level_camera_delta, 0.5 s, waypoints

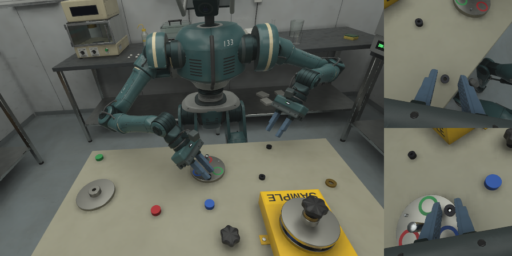R 12 515 488, 61 74 -29, -43 -1 -91, 22. L 262 477 636, -53 79 -30, -50 0 86, 36. Base. Camera 552, -4 57 82, 100 8 0

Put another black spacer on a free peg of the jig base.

R500485500500500500507 L500500500 B500500500
